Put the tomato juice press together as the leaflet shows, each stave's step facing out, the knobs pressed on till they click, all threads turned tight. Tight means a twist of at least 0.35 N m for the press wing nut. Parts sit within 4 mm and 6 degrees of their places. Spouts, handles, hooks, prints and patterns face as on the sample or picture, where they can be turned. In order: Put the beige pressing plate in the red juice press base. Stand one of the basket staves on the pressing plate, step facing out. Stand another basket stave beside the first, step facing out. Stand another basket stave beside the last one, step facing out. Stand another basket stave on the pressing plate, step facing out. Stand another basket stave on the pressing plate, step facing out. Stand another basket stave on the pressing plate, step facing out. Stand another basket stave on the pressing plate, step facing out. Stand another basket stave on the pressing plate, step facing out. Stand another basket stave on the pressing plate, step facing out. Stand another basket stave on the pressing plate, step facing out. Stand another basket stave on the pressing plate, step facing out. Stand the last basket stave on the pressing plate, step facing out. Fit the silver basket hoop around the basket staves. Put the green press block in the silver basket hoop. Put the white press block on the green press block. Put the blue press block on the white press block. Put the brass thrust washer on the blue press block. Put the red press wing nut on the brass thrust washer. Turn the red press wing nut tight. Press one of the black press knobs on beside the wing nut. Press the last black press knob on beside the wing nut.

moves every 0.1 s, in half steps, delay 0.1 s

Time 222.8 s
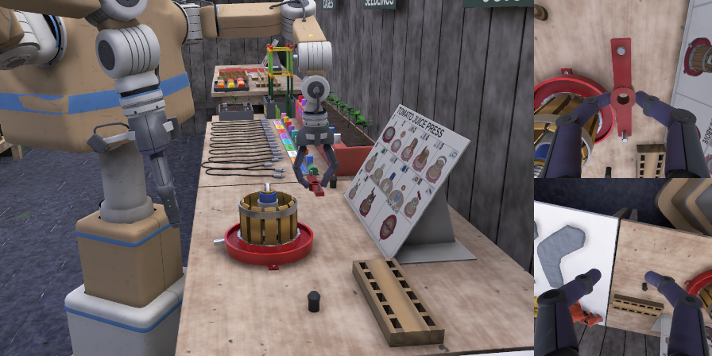C518 R462565430520598493480511597056t500463646i500536646e404482409 L525596555501600500600499507027t500522646i500479646e519500603

L434414441500516503500e490446450
L435416443500516503500e484436447
L439424447500516500500e479434446
L446438455500514500500e478450452
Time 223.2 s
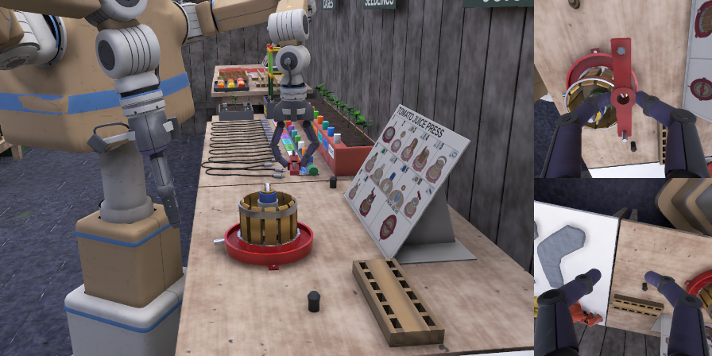C518 R462565430520598493480511597056t500463646i500536646e404482409 L512578542500600500600499494027t500522646i500479646e516488593

L448464458500512503500e481474452
L451488458500510503500
L458516465500510500500
L465534473500508500500
